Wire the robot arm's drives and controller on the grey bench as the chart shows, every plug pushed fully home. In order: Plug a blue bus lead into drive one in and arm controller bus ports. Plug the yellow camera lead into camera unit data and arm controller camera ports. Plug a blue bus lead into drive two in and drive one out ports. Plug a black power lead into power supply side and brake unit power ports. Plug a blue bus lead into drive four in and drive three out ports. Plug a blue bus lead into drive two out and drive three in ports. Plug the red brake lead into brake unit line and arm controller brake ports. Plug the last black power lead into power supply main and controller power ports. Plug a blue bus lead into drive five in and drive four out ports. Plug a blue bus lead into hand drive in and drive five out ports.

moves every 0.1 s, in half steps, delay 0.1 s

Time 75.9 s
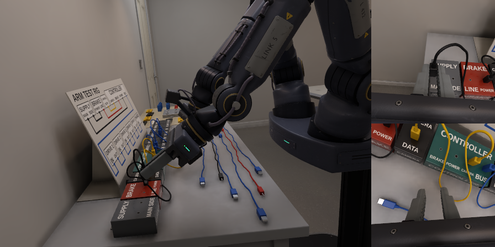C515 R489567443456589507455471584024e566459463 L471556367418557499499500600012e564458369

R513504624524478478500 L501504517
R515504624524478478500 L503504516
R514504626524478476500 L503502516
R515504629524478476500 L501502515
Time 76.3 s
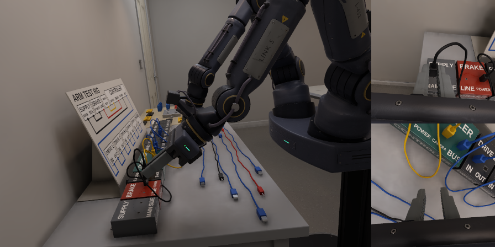C515 R492568468468593516437467570024e560455478 L471557370418557499499500600012e562458371

R513504628522478478500 L501502517
R513502628524476478500 L501502517
R513502628524476478500 L503502518
R513502628524478478500 L503502518
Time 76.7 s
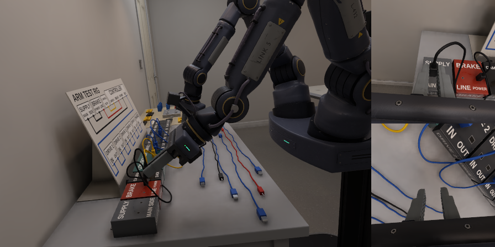C515 R494569495480594528421468553024e556454490 L471557373418557499499500600012e561457373

R514502626524478478500e481508534 L501504515
R513502628524478476500 L501504517
R512500626524478478500 L501504515
R512500626524478478500 L501502515
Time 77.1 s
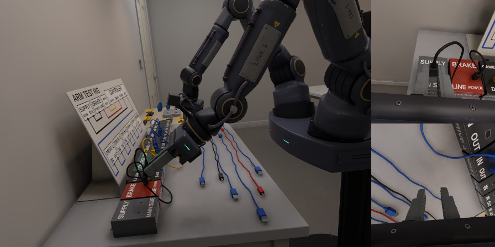C515 R497569521490591541409475534024e552456498 L471559377418557499499500600012e559458375

R512500626524476478500 L503502516
R512500626524476478500 L503502516
R510500625523478480500 L501504515
R511502621523478480500 L500504515
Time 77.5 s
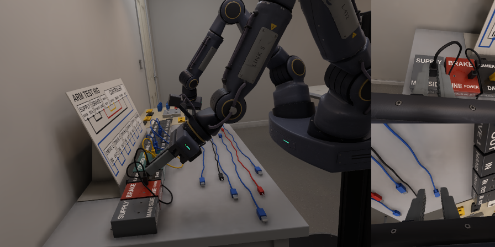C515 R499569547496584554402486515024e548459505 L471559380418557499499500600012e558458377

R511504617523478480500 L500506515
R509516595520482483500 L494512513
R506530571514488488500 L487522508
R505548537508492494500 L478534503
